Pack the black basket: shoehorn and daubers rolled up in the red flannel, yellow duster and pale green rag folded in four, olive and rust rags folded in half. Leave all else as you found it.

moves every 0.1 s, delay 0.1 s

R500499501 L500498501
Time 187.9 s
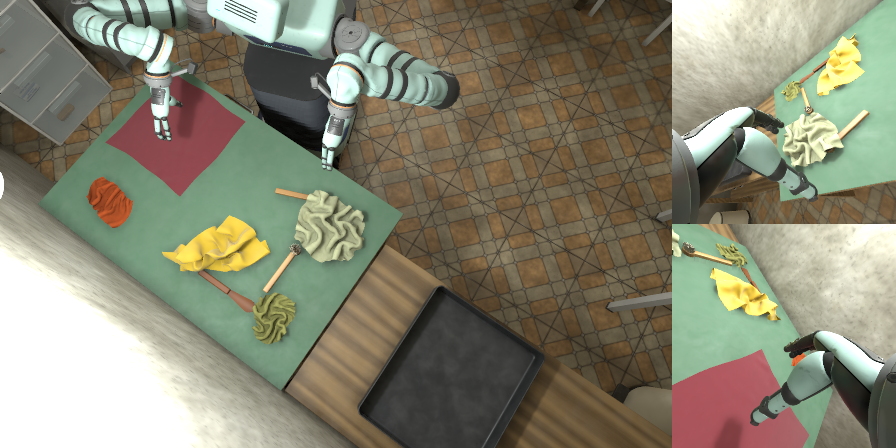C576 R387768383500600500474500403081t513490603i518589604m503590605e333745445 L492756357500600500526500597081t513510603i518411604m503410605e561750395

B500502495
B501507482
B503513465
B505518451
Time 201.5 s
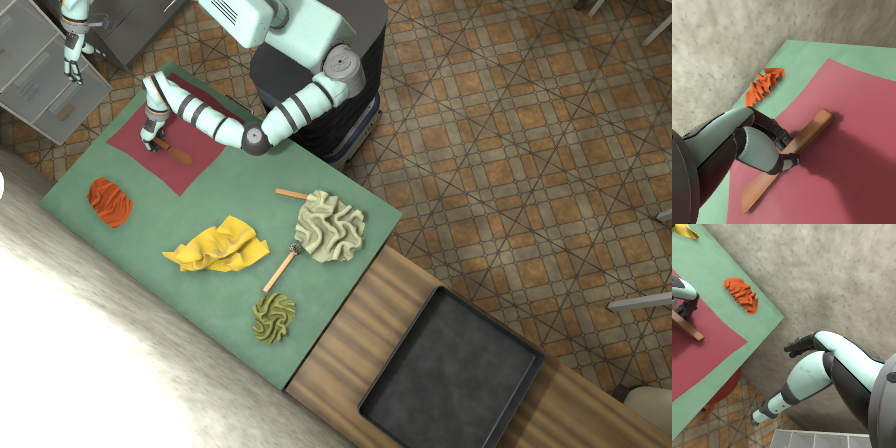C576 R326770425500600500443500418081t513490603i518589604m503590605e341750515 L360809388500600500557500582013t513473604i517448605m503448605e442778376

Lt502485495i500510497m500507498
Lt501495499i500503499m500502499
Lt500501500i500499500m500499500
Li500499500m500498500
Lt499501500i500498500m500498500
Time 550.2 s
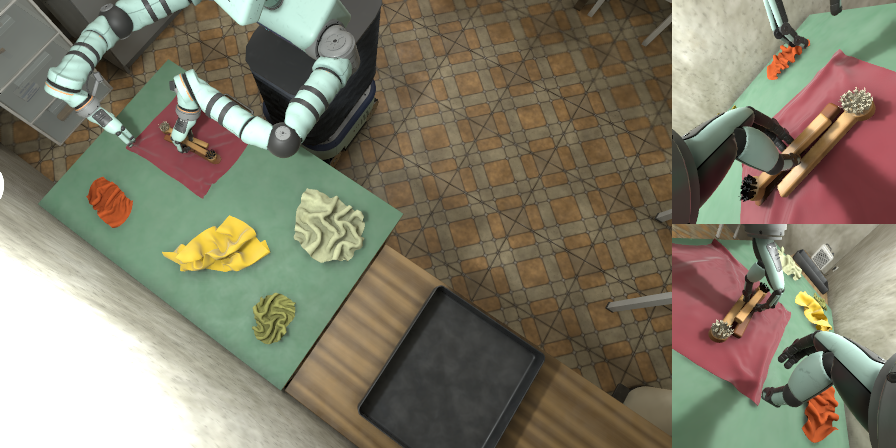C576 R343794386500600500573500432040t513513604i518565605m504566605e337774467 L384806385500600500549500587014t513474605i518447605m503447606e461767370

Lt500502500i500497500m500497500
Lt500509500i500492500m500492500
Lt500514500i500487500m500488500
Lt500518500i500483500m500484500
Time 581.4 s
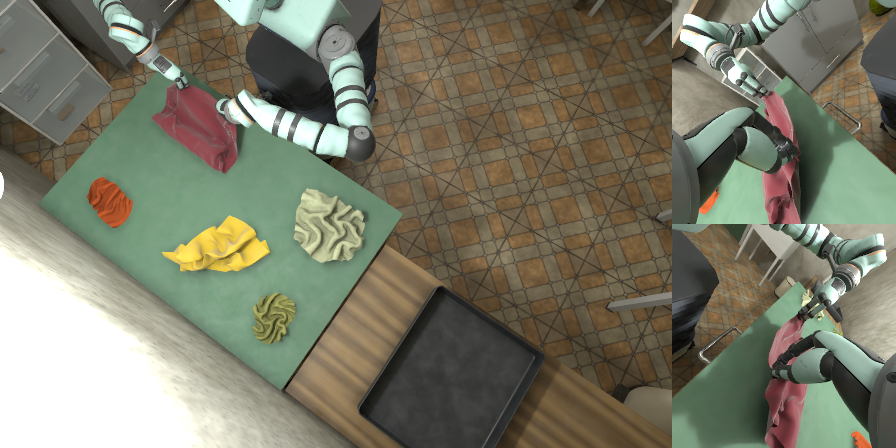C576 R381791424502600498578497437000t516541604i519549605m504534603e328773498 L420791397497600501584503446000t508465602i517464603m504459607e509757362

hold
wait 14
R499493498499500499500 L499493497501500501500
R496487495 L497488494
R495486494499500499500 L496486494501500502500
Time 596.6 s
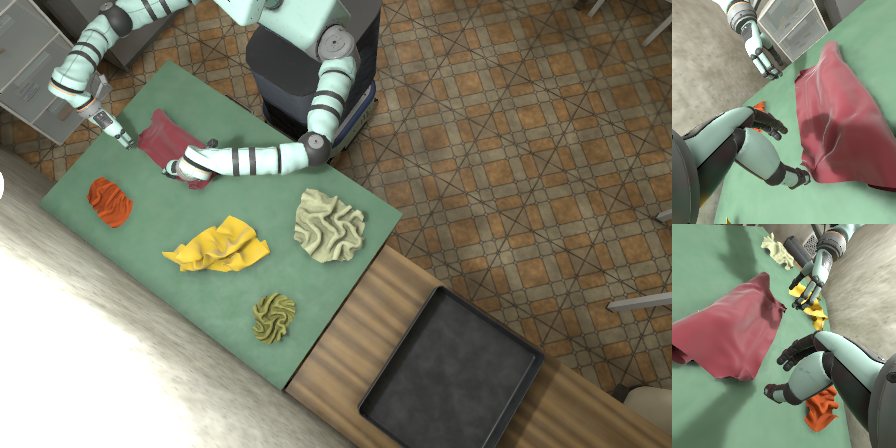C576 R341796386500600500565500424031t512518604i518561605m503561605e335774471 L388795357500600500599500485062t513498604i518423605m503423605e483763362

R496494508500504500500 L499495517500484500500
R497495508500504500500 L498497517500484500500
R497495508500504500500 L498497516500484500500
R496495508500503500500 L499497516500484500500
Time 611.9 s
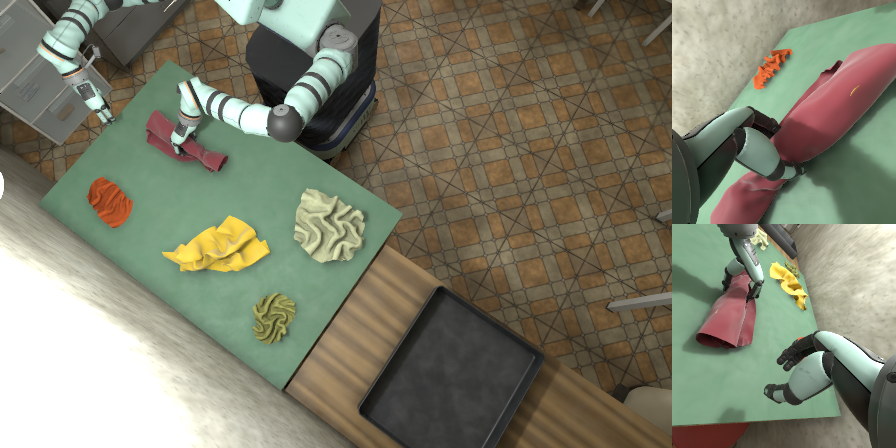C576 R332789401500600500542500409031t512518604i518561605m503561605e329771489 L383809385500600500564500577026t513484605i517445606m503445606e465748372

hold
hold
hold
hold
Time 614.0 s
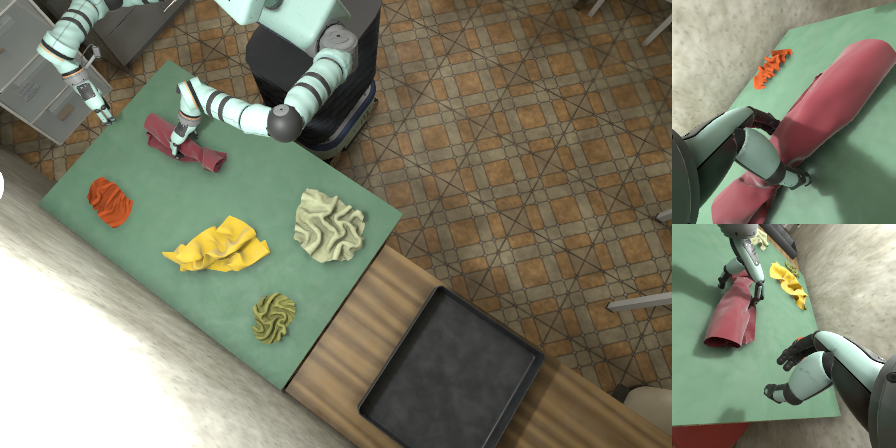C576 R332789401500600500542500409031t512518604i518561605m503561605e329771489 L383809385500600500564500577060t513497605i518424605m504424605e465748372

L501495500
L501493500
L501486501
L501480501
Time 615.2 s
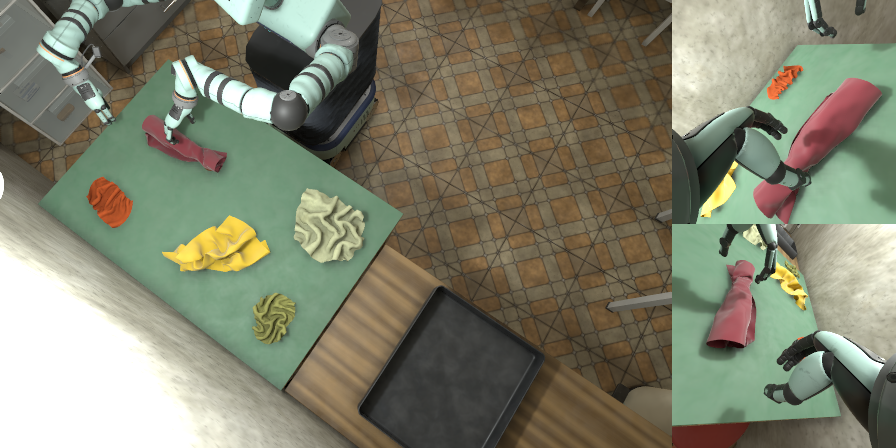C576 R332789401500600500542500409031t512518604i518561605m503561605e329771489 L385790389500600500564500577060t513497605i518424605m504424605e469737375

hold
hold
R505499498500497500500t500495500i500505500m500505500 L510498494500501500500t500495500i500506500m500506500
R508501496500494500500 L519497487t500490500i500512500m500511500
R511503493500493500500 L525497482500502500500t500489500i500513500m500512500
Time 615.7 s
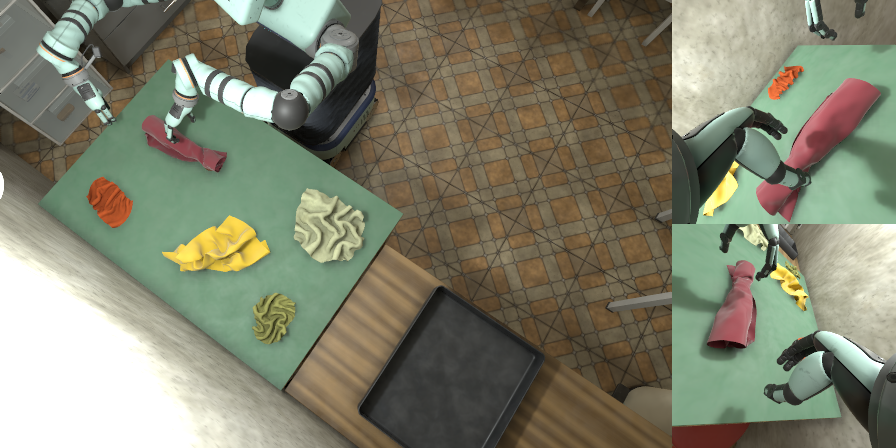C576 R333789400500600500545499411035t512516604i518563605m503563605e329771487 L388790387500600500565500576055t513495605i518427605m504427605e473737373

R512504493500492500500 L528497479500503500500t500490500i500505500m500505500
R513504492500490501500 L531497477t500497500i500504500m500505500
R515504492500489501500 L533497476500503500500t500497500
R517505491500488500500 L534497475500505500500t500498499i500503500m500502500
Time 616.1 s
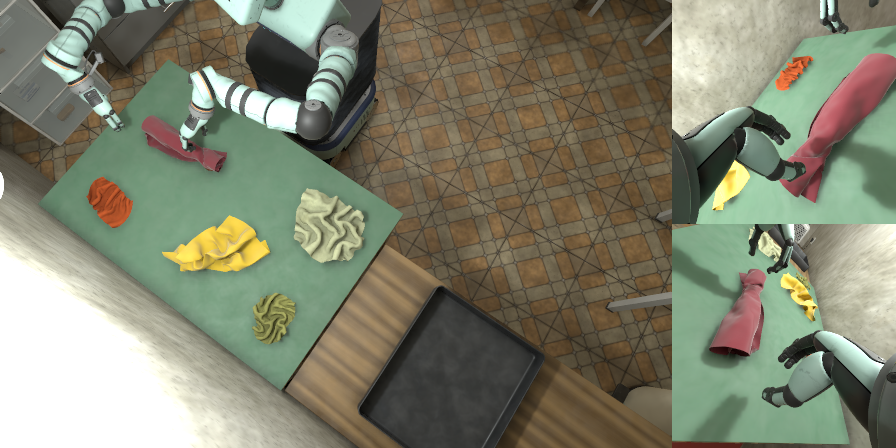C576 R338792397500600500557500418040t512513604i518566605m503566605e331773482 L400789377500600500567501574036t513485605i518437605m504436605e489740368

R519506491500488500500 L535499474500506499500t501486497i500510498m500505499
R520507491500489500500 L534500475500507499500t500497500i500502500m500501500
R519506491500489500500 L532500477500508500500t500502500i500498500
R518506492500489500500 L530500478500508500500t499506501i500495501
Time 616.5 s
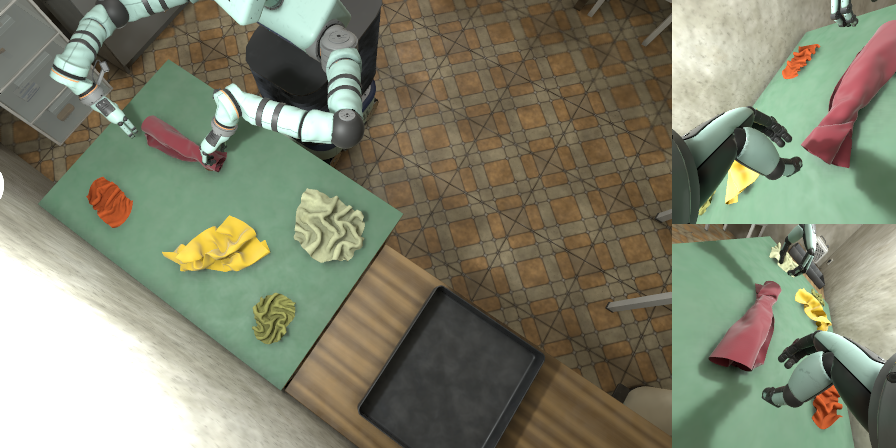C576 R346795392500600500571500429040t512513604i518566605m503566605e333776475 L415789366500600500575501567024t513478604i518443605m504440605e509745366

R517506493500490500500 L528500480500507499500
R514506495500491500500 L525499483500506499500
R512507496500492500500 L521499485500505500500
R509511497500494500500 L514500490500504500500
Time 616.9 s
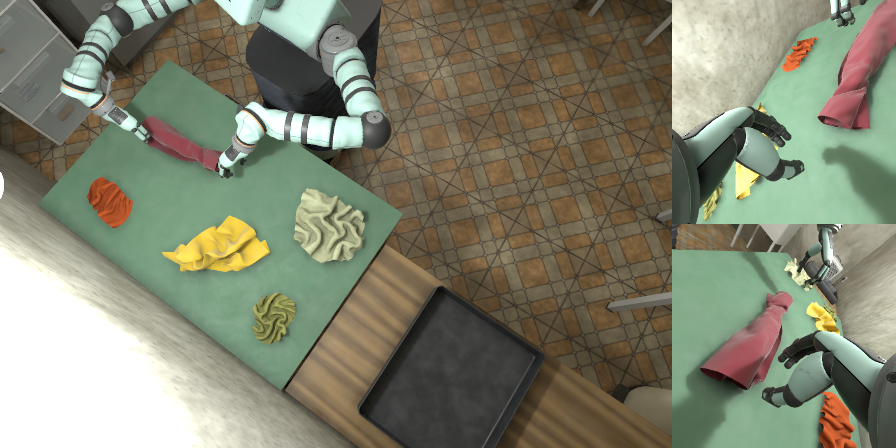C576 R352799389500600500580500441040t512513604i518566605m503566605e336778469 L427790357500600500581500558031t513483604i518439605m504439605e522748368

R506513498500496500500 L508500495500504500500
R504508500500497500500 L503500499
hold
hold
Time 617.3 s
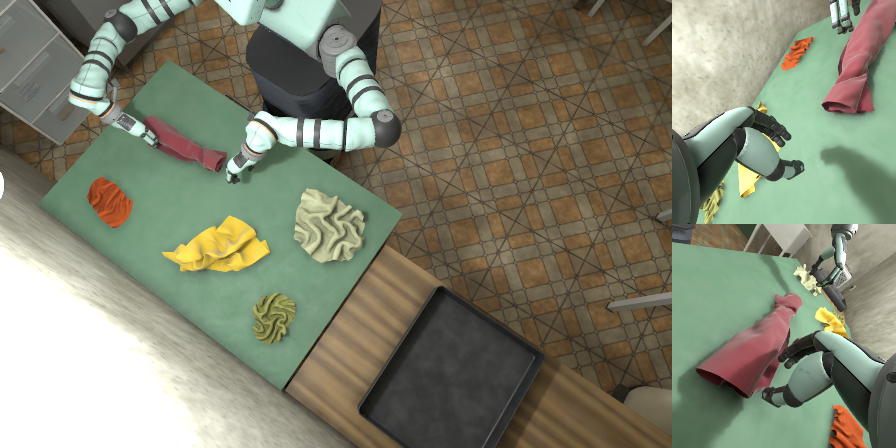C576 R355803388500600500584500446040t512513604i518566605m503566605e337780468 L430791355500600500584500555032t513483604i518439605m504439605e525749368

R500498501
hold
hold
hold
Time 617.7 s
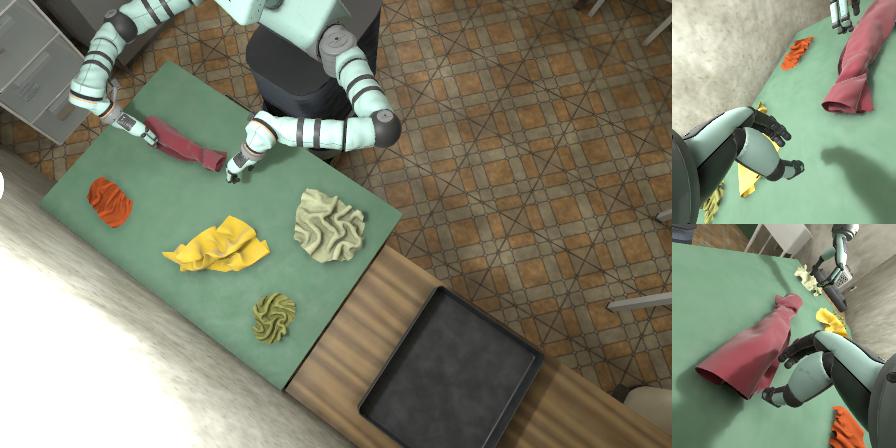C576 R354803388500600500584500446040t512513604i518566605m503566605e337780468 L430791355500600500584500555032t513483604i518439605m504439605e524749368

R500498502 L500498502
hold
R500499501
L500499501
hold
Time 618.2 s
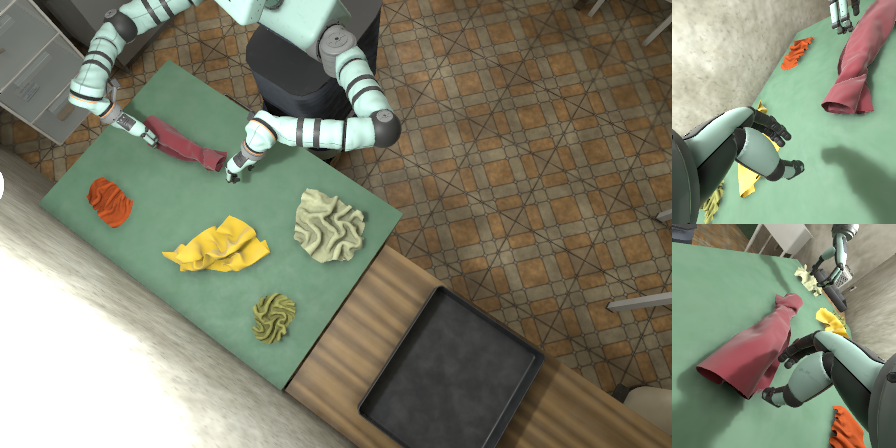C576 R354803388500600500584500446040t512513604i518566605m503566605e337780468 L430791355500600500584500555032t513483604i518439605m504439605e524749368

hold
R503503499
R505508498
R505510498
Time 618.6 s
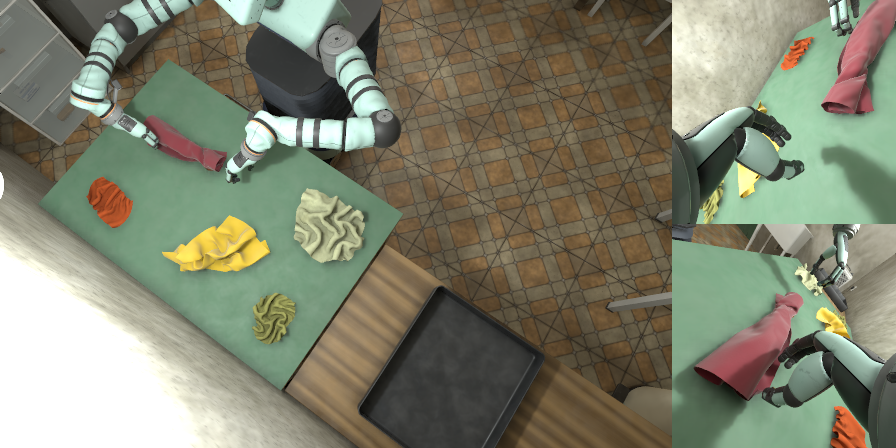C576 R355805387500600500584500446040t512513604i518566605m503566605e337781468 L430791355500600500584500555032t513483604i518439605m504439605e524749368

R504511499
R502510501
R501507502
R500503501
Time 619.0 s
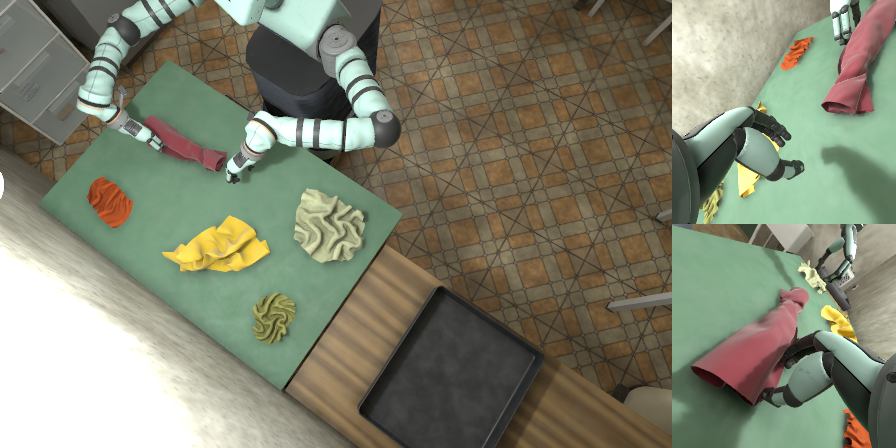C576 R356810387500600500584500446040t512513604i518566605m503566605e337784468 L430791355500600500584500555032t513483604i518439605m504439605e524749368

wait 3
Rm500500501
Rt500500501
R501500501t500505500i500495500m500496500
Rm500495500
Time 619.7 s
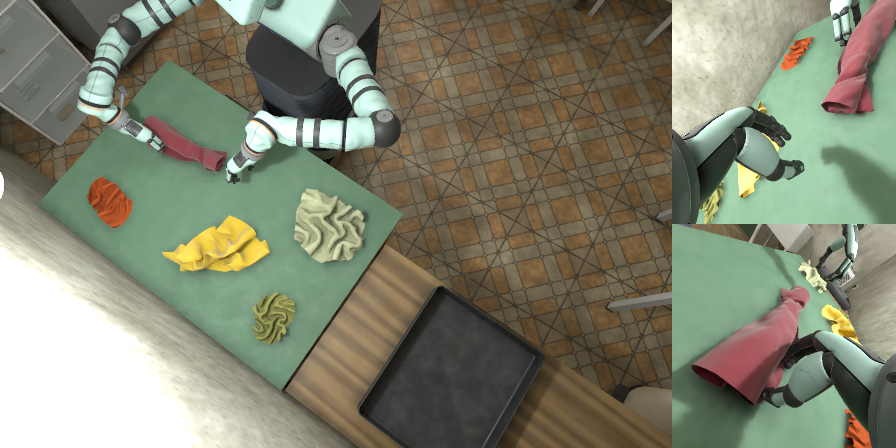C576 R356810387500600500584500446040t513513605i518566605m504565605e337784468 L430791355500600500584500555032t513483604i518439605m504439605e524749368

R502501500m500495500
R503501499t500505500i500496500m500495500
R503501499i500496500m500495500
R503501499t500505500i500496500m500495500
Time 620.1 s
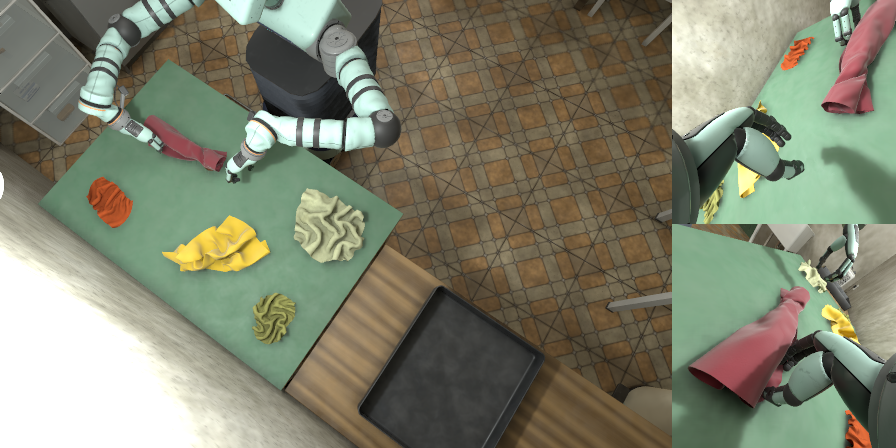C576 R357810386500600500584501446033t512514605i518560605m504559605e338784467 L430791355500600500584500555032t513483604i518439605m504439605e524749368

R503501499t501506500i500496500m500495500
R503501499t501503500i500496500m500495500
R503501499t501501500i500496500m500495500
R503501499i500496500m500495500
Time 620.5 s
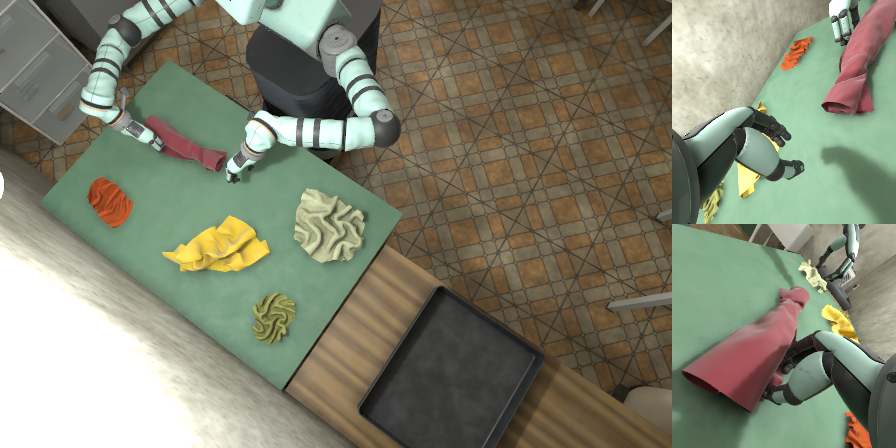C576 R358810386499600500584501446027t512514605i518555605m504554605e338784466 L430791355500600500584500555032t513483604i518439605m504439605e524749368

R503501499i500496500m500495500
Ri500496500m500495500
Ri500496500m500495500
Ri500496500m500495500
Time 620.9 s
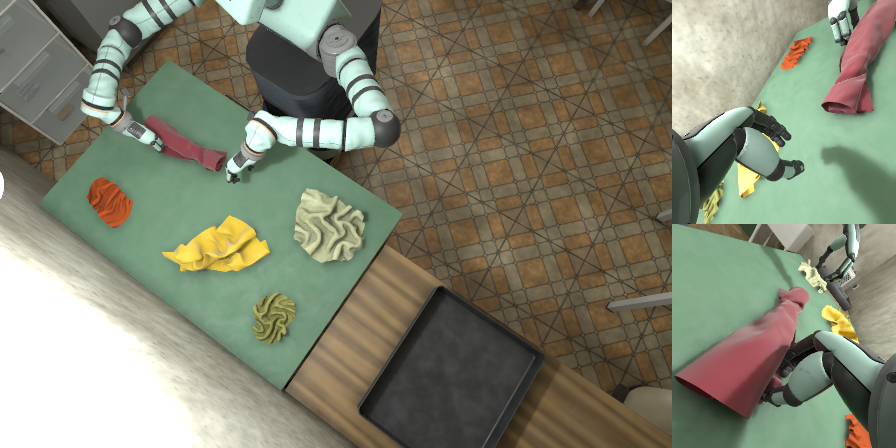C576 R359810385499600500584501446025t513512605i518550605m504548605e338784466 L430791355500600500584500555032t513483604i518439605m504439605e524749368

Ri500496500m500495500
Ri500496500m500495500
Ri500495500m500495500
Ri500495500m500495500
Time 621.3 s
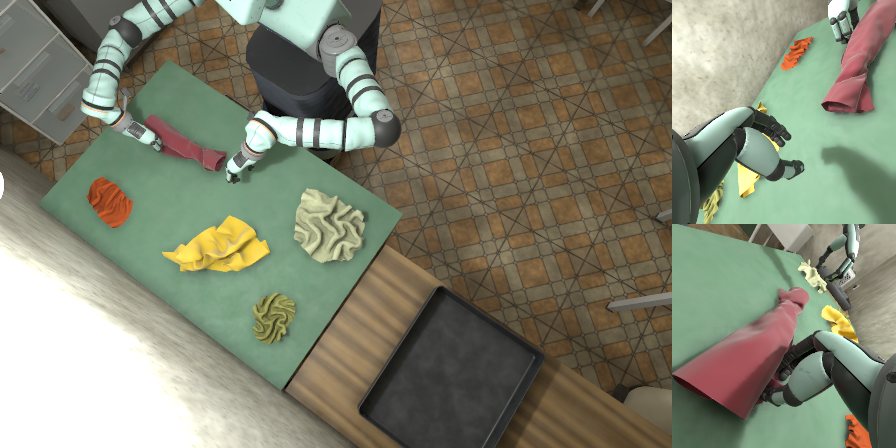C576 R359810385500600500584501446019t513512605i518545605m504542606e338784466 L430791355500600500584500555032t513483604i518439605m504439605e524749368

Ri500495500
Ri500495499
R500500502t501516498i499494498m500497498
R500498502t502529493i498487494m501493496
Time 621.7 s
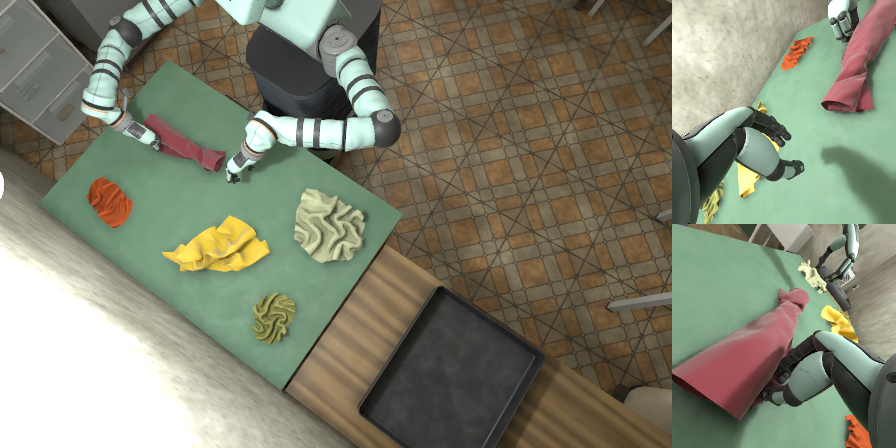C576 R359810385500600500584500446013t513513605i518540605m504538605e338784466 L430791355500600500584500555032t513483604i518439605m504439605e524749368

Rt504539485i497480488m501489493
Rt503531485i497482488
R500492502499501500500t504530486
R500485503499502500500
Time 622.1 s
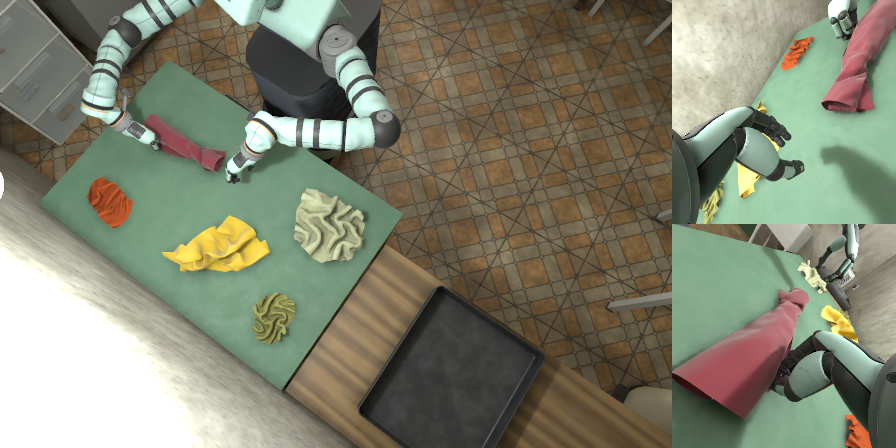C576 R359810385500600500584500445000t513527603i518536603m504534603e338784466 L430791355500600500584500555032t513483604i518439605m504439605e524749368

R501481505500502500500t504530486i496481488
R501480506500502500500
R501481507499502499500t504530485m501492495
R503482508499502498500t504530485
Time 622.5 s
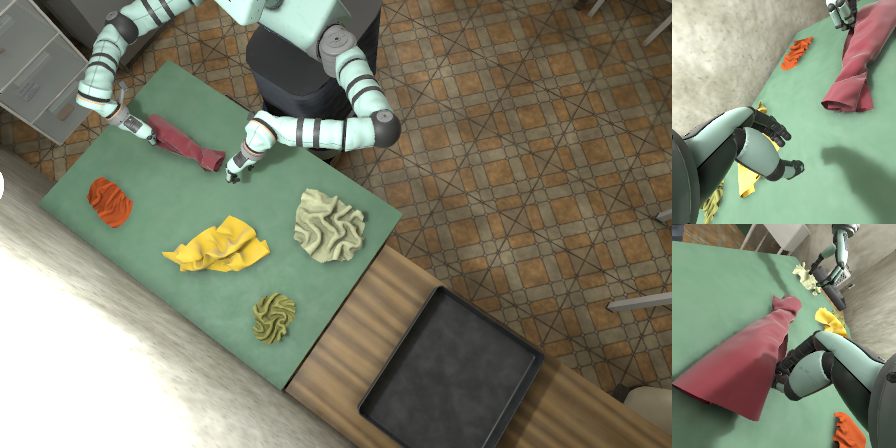C576 R359802387500600499582500443000t513528603i518537604m504535603e336780468 L430791355500600500584500555032t513483604i518439605m504439605e524749368

R503482509499502498500
R503482510499501498500
R503483510499501498500
R504484509499501498500
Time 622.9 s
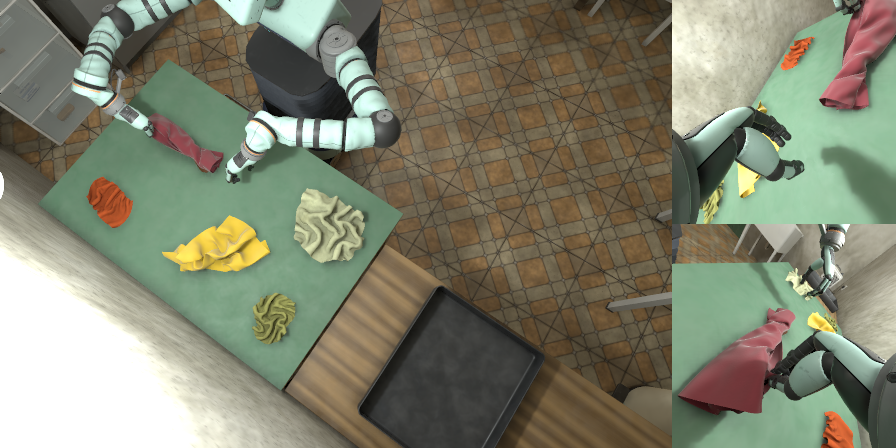C576 R360795391503600498581496441000t513528603i518537604m504534603e335777472 L430791355500600500584500555032t513483604i518439605m504439605e524749368

R503489506
R501495503
R500498501
Ri496480487
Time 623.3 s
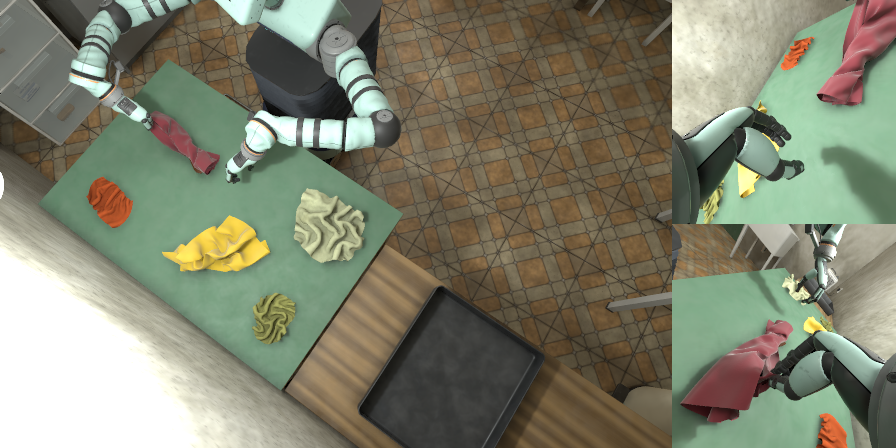C576 R361791392504600497580495440000t513528603i518537604m504534603e334776473 L430791355500600500584500555032t513483604i518439605m504439605e524749368

hold
hold
hold
R501499501500501500500
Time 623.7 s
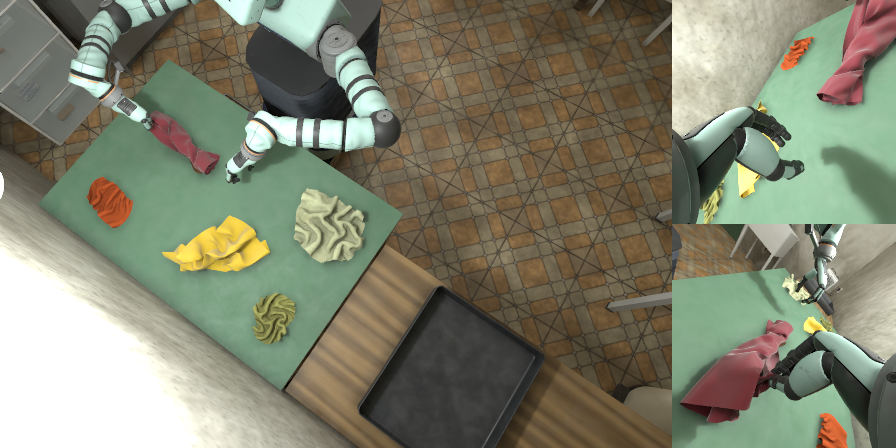C576 R361791392504600497580495440000t513528603i518537604m504534603e334776473 L430791355500600500584500555032t513483604i518439605m504439605e524749368

R501498502
R503493507499500499500
R506487512
R507485515499500499500
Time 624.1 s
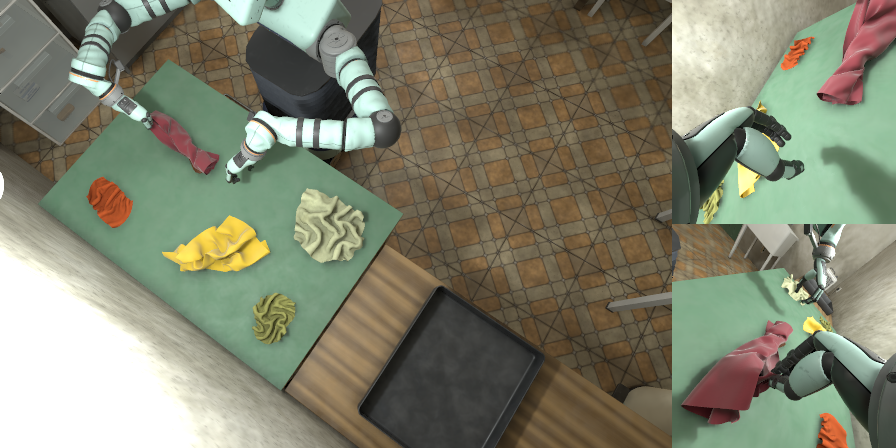C576 R362790394505600496580494440000t513528603i518537604m504534603e333775475 L429791355500600500584500555032t513483604i518439605m504439605e524749368

R508485515498500498500
R508486515
R509486516499500498500
R509487516499500498500
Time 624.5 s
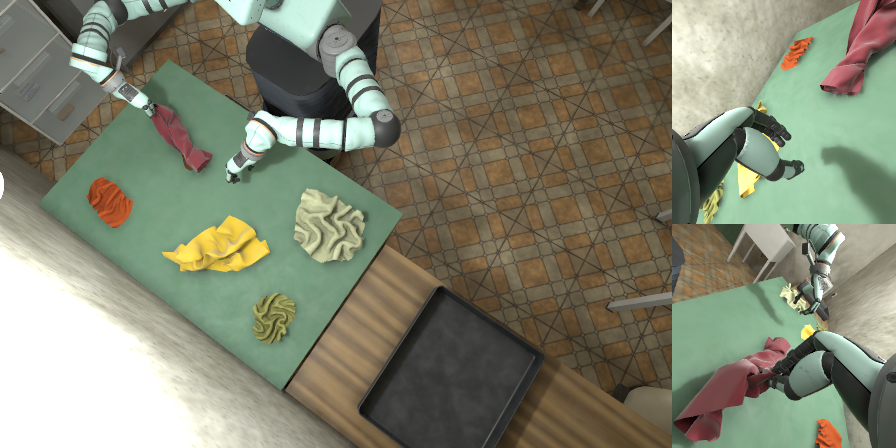C576 R365784400506600494579491440000t513528603i518537604m504534603e331773480 L430791355500600500584500555032t513483604i518439605m504439605e524749368

R509488517499500498500
R510490518500501498500
R510492518500501498500
R510492518499501499500
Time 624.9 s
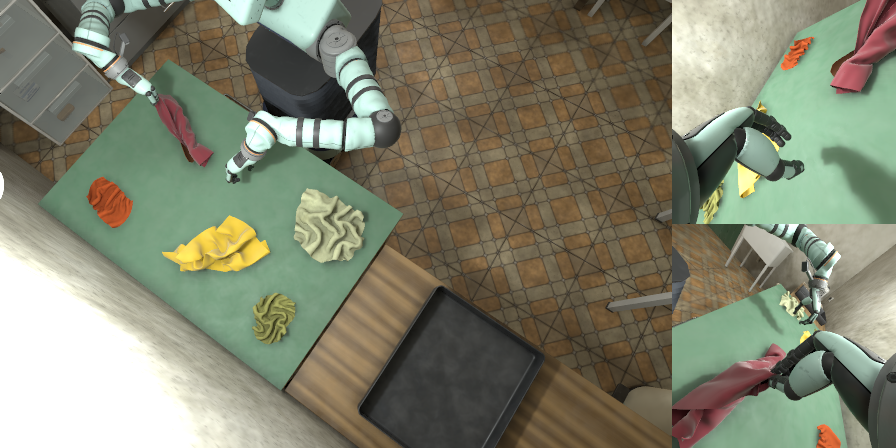C576 R369780408509599493578488439000t513528603i518537604m504534603e329771487 L429791355500600500584500555032t513483604i518439605m504439605e524749368

R511492518499501499500
R510492517
R509493516500501499500
R506496510
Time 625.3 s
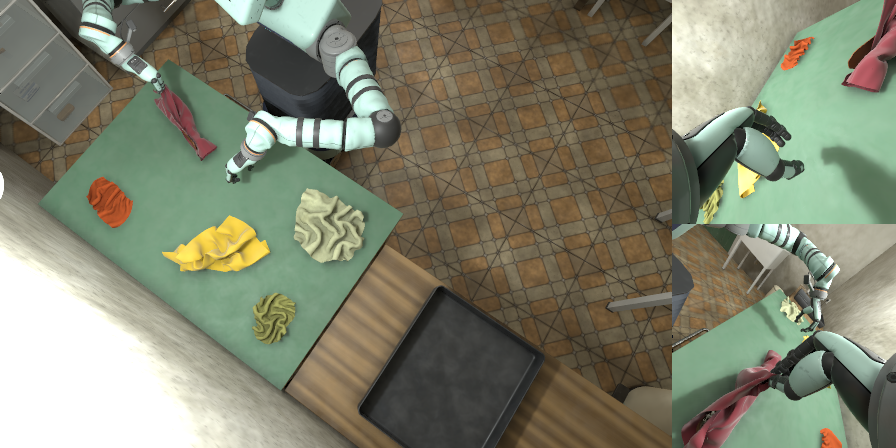C576 R374777415510599491577487438000t513528603i518537604m504534603e328770493 L429791355500600500584500555032t513483604i518439605m504439605e524749368

R502498504500500499500
R501498501
hold
hold
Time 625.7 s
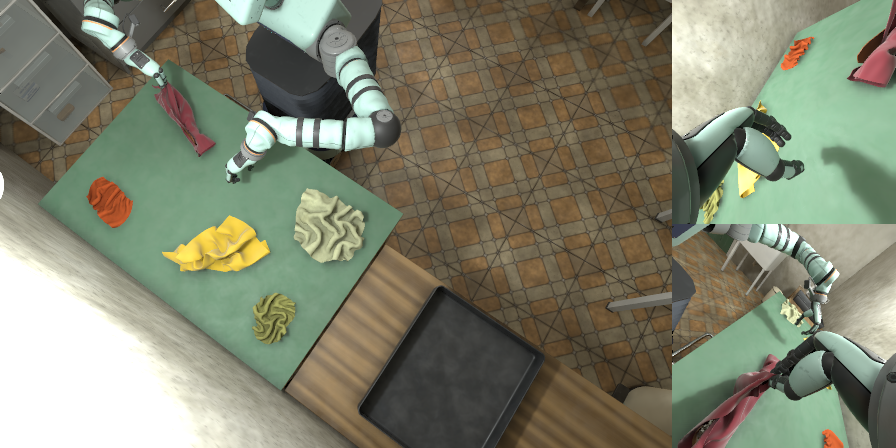C576 R375776416511599491577486438000t513528603i518537604m504534603e328770494 L429791355500600500584500555032t513483604i518439605m504439605e524749368

hold
R496506500501500501500 L493499507500498500500t500501500i500499500m500498500
R492514500502500502500 L486500513500497500500t500507500i500493500m500493500e481496495
R489517500501500502500 L482501517500496500500t500512500i500488500m500488500
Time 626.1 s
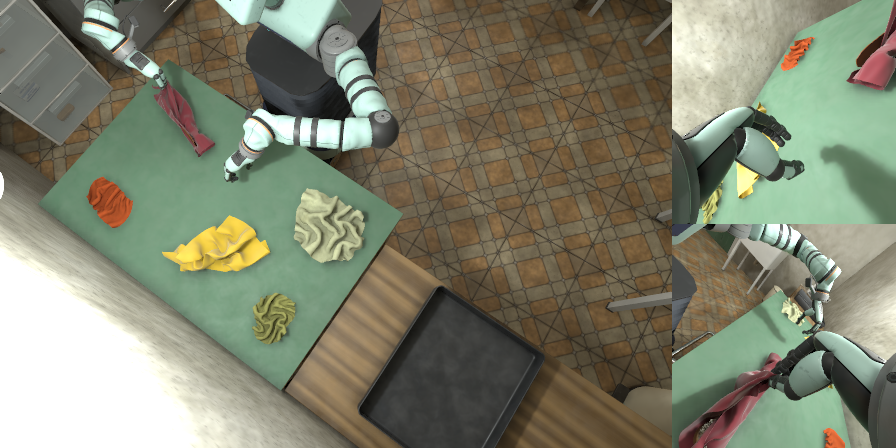C576 R373780416510599493577488437000t513528603i518537604m504534603e328771494 L426791358500600500582500557035t512484604i518437605m504437605e521748367

R489517500501500502500 L481501518500496500500t500514500i500487500m500487500
R489517500502500503500 L482502517500496500500i500491500
R489517500502500503500 L482502517500496500500t500505500
R489516500502500502500 L482503517500496500500
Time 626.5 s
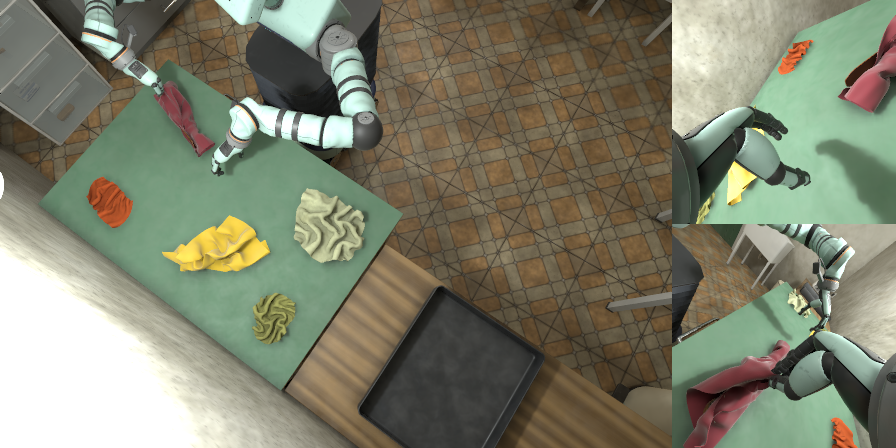C576 R367788416506600495577492437000t513528603i518537604m504534603e328774496 L418793365500600500579500562061t512498604i518424605m504424605e510746365

R489513500501501502500 L482504517500496500500
R489511501501501502500 L482504516500497501500
R489510501501501502500 L482504516500497501500
R489511500501501502500 L483504516500497500500
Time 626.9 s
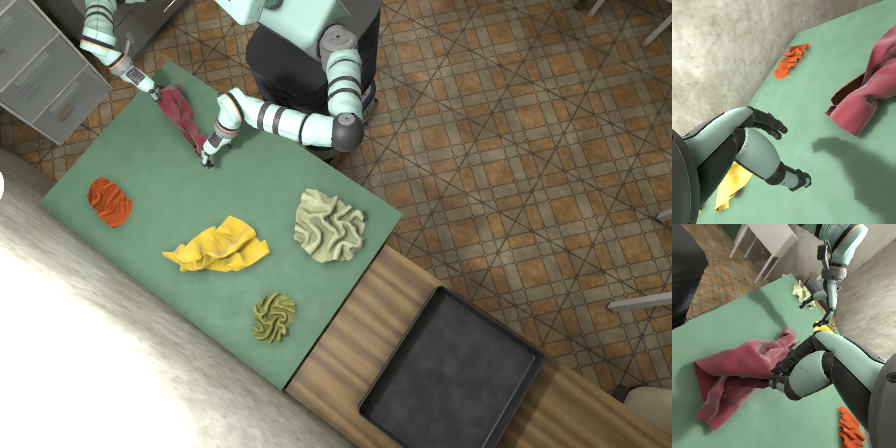C576 R362794416504600497577495436000t513528603i518537604m504534603e328776497 L409795372500600500575500566062t512498604i518424605m504424605e499745365

R488510500501501502500 L483504516500497500500
R489509500501501502500 L482505516500497500500
R489509500502502502500 L483505515499497500500
R490508500 L486504514499498501500
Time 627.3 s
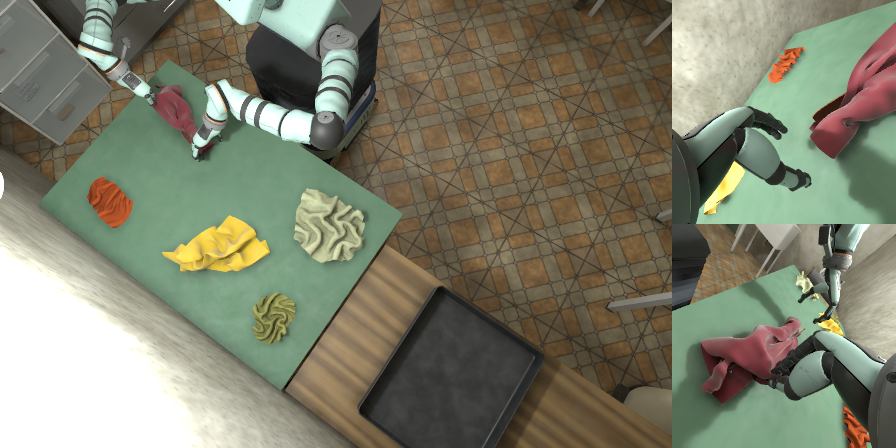C576 R356799416501600499576498435000t513528603i518537604m504534603e328778498 L401798379501600500572500570062t512498604i518424605m504424605e487744366

R492506500501501502500 L489503512500498501500
R496503501 L494501507
hold
L501498501
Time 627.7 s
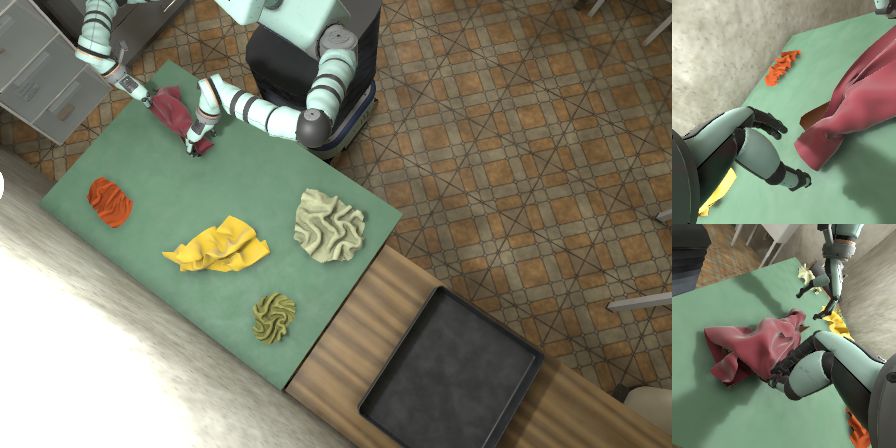C576 R354802416500600500575500434000t513528603i518537604m504534603e328778498 L398799382500600500570500571062t512498605i518424605m504424605e482744367

hold
hold
R501498500
hold
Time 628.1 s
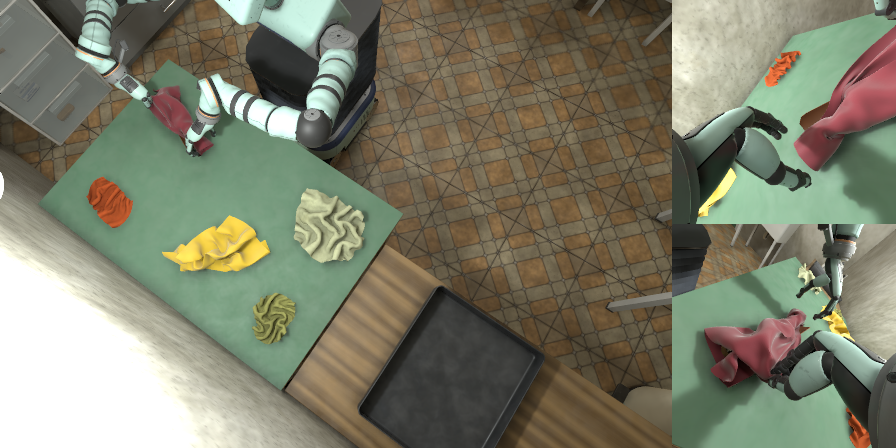C576 R354801416500600500575500434000t513528603i518537604m504534603e328778498 L398799382500600500570500571062t512498604i518424605m504424605e482744367

L502498500
hold
hold
hold
hold
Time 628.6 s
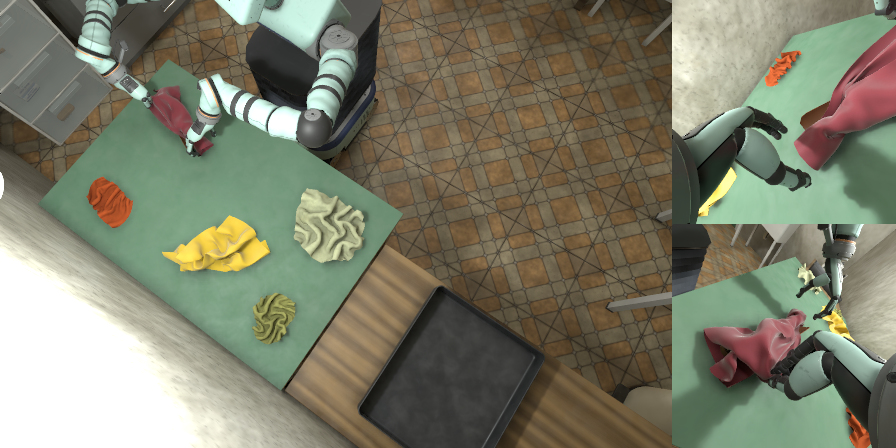C576 R354801416500600500575500434000t513528603i518537604m504534603e328778498 L398799382500600500570500571062t512498605i518424605m504424605e482744367

hold
hold
hold
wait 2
L500505500t500503500i500497500m500496500
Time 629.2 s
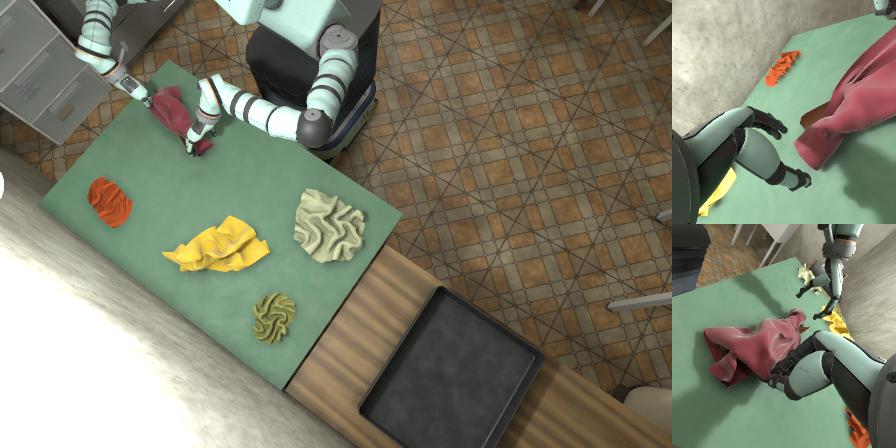C576 R354801416500600500575500434000t513528603i518537604m504534603e328778498 L398799382500600500570500571062t512498605i518424605m504424605e482744367

L499511500
L498513500m500497500
L499513501
L499512501
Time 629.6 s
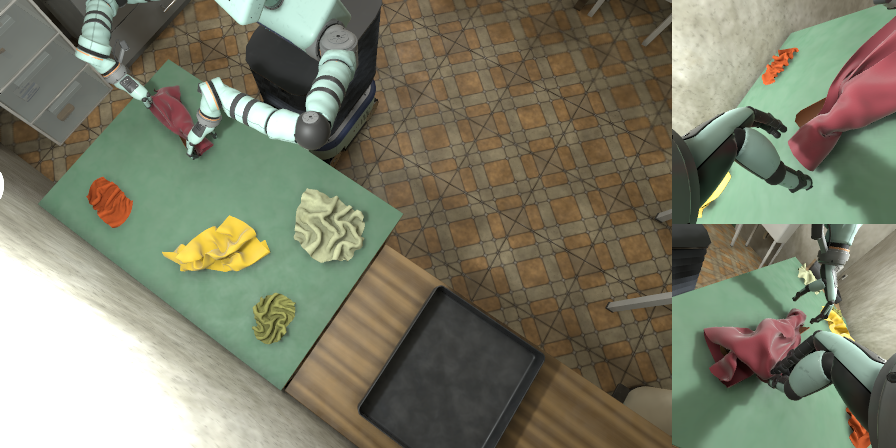C576 R354801415500600500575500434000t513528603i518537604m504534603e328778498 L397804382500600500570500571068t512501604i518421605m504420605e481748366

L499511501e495507499
L500510500e496507499
L500507500e497506499
L501503501
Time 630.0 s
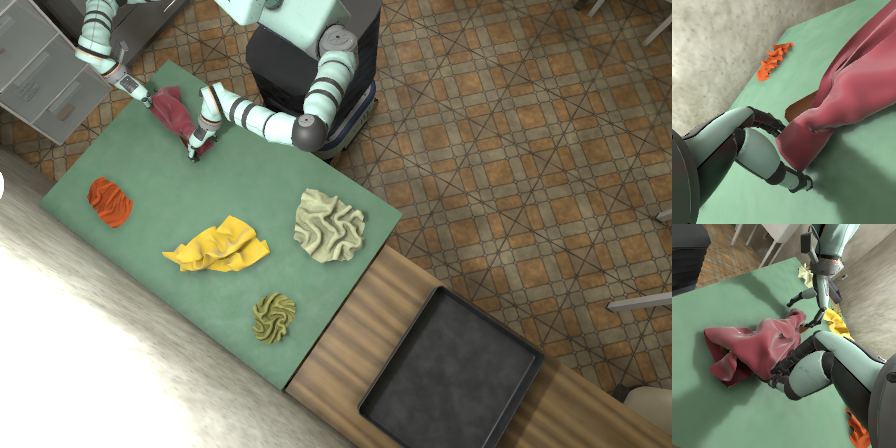C576 R354801416500600500575500434000t513528603i518537604m504534603e328778498 L396810382500600500570500571068t512501604i518421605m504420605e479750366

hold
hold
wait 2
Rt504529486i496480488m501493495 Lt500497500i500502500m500503500
Rt502521492i498490495m500502499 Lt500495500i500504500m500505500
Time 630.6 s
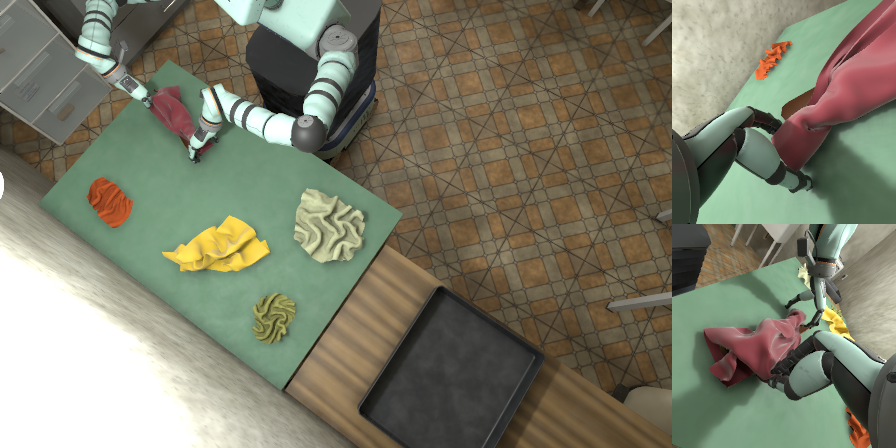C576 R354801416500600500575500434000t513528603i518537604m504534603e328778498 L396810382500600500570500571068t512501604i518421605m504420605e479750366

Rt500501499i500511501m499517502 Li500504500m500505500
Rt499486502i501526502m500527504 Lt500495500i500504500m500505500
Rt500481501i500527500m500528501 Lt500495500i500504500m500505500
Ri499521500m500517500 Lt500495500i500504500m500505500
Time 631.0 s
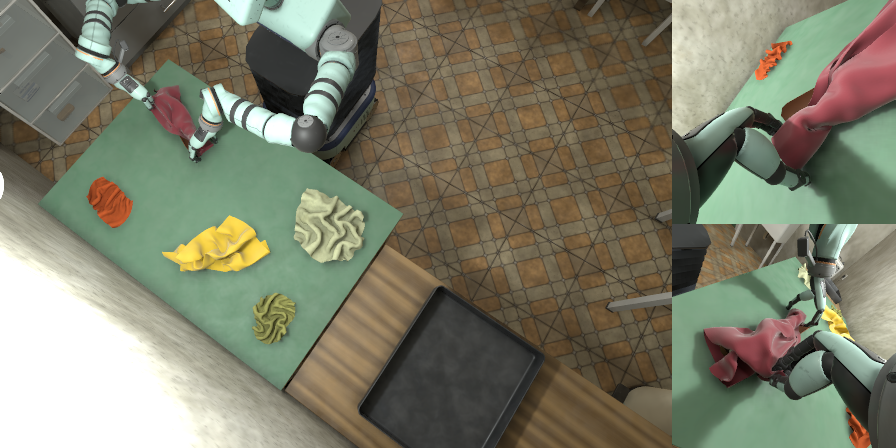C576 R354801416500600500575500434025t513520605i519558606m503558606e328778498 L396810382500600500570500571055t513495604i518426605m504427605e479750366

Rt500493500i499509500 Lt500495500i500504500m500505500
Ri500502500m500502500 Lt500496500i500505500m500505500
Lt500496500i500505500m500505500
Ri500499500 Lt500496500i500505500m500505500
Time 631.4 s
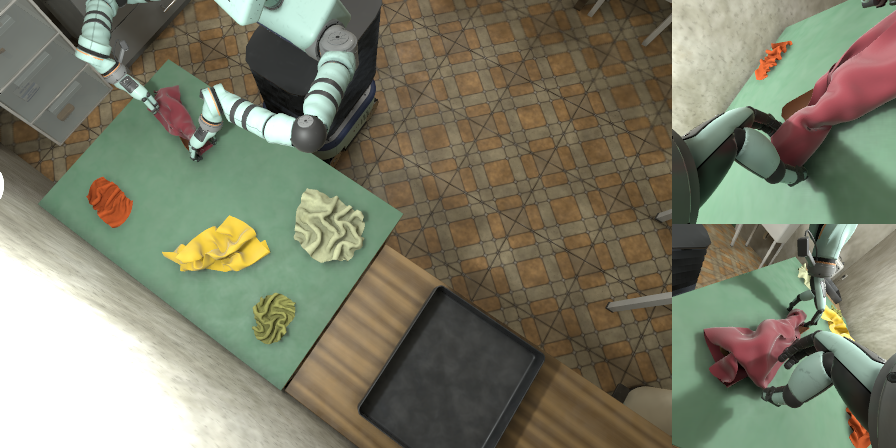C576 R354801416500600500575500434041t513512604i518566605m503565605e328778498 L396810382500600500570500571046t513490604i518431605m504432605e479750366

Lt500496500i500505500m500505500
Lt500496500i500505500m500505500
Lt500496500i500505500m500505500
Lt500496500i500506500m500505500
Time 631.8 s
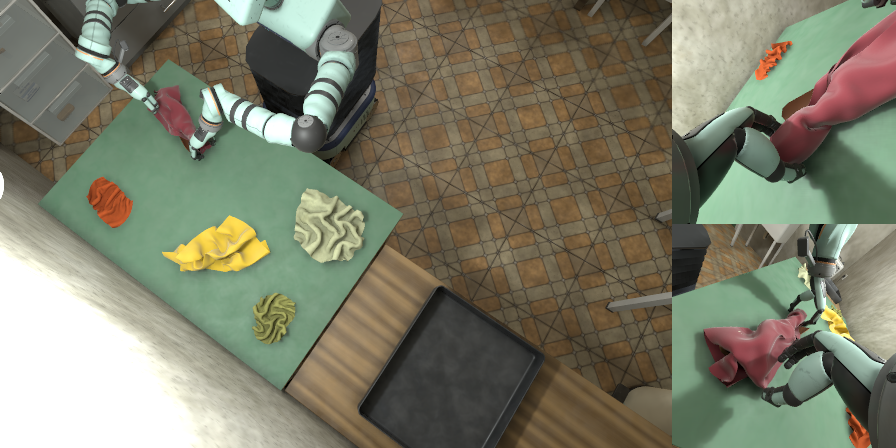C576 R354801416500600500575500434040t513513605i518566605m503566605e328778498 L396810382500600500570500571036t512486605i518437606m504438605e479750366

Lt500496500i500506500m500505500
L501499500t500496500i500506500m500505500
Lt500495500i500506500m500505500
Lt500495500i500506500m500505500
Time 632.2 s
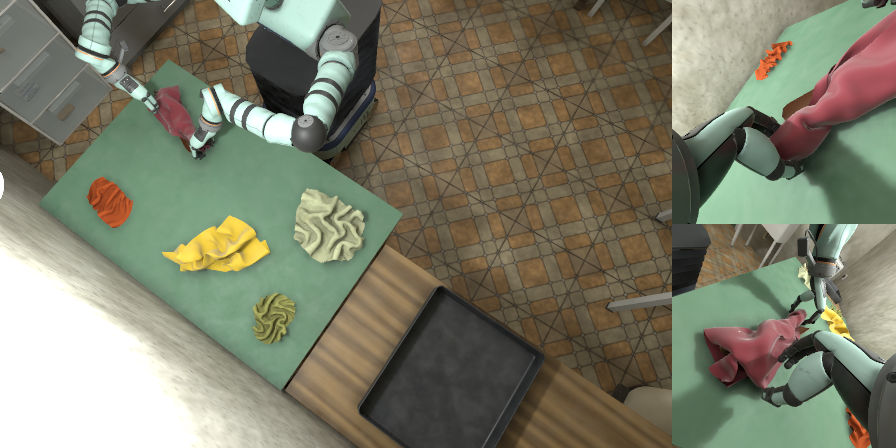C576 R354801416500600500575500434040t513513605i518566605m503566605e328778498 L396810382500600500570500571026t513482605i518443606m504444605e479750366

Lt500495500i500507500m500505500
Lt500495500i500508499m500505500
Lt500495500i500508499m500505500
Lt500495500i500508499m500505500
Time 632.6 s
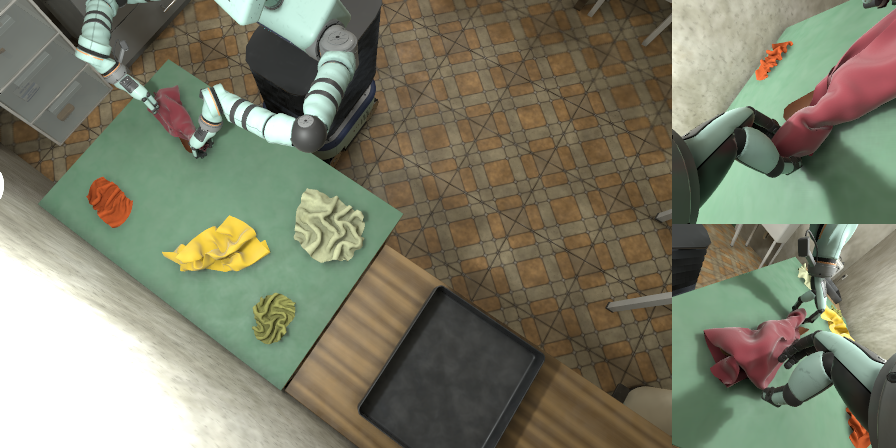C576 R354801416500600500575500434040t513513605i518566605m503566605e328778498 L396810382500600500570501571014t513476605i518450606m504450605e479750366

Lt500495500m500505500
Lt500494500i500505500m500505500
Lt500493500i500505500m500505500
Lt500492499i500505499m500505500
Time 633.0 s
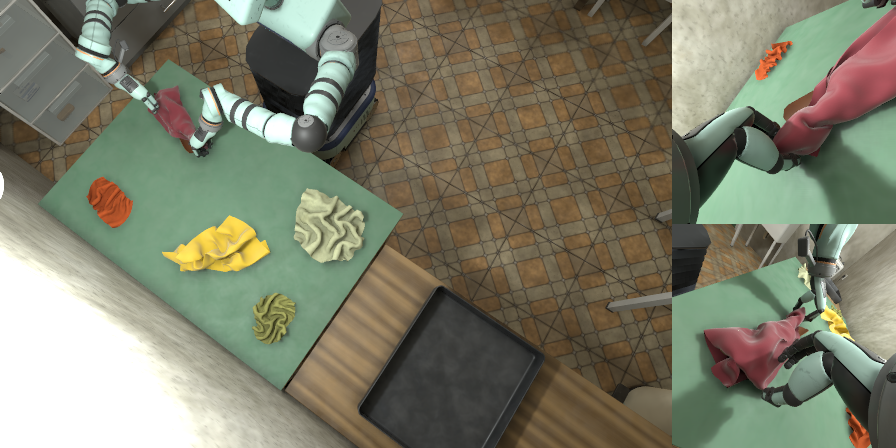C576 R354801416500600500575500434040t513513605i518566605m503566605e328778498 L396810382500600500570500571004t513473605i518456606m504456606e479750366

Lt500491499i500505498m500505500
Lt500492499
Lt500491499
Lt501488497i499506498m500503499
